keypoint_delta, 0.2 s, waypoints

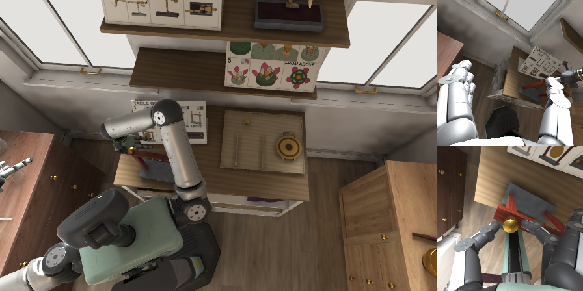R -438 1159 473, -1 100 0, 94 1 33, 37, tips 0 -28 145, 23 102 130, 0 27 147, -23 98 133. L -824 974 333, 21 58 79, 91 -42 7, 126, tips 0 76 145, 23 -74 147, 0 -74 147, -23 -74 147. Base. Camera 1479, 0 92 39, 100 0 0

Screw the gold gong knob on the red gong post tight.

R500500500512500475490499526t500500500i500501500m500500500r500504496 L500500500i500500500m500500500r500500500 B500500500
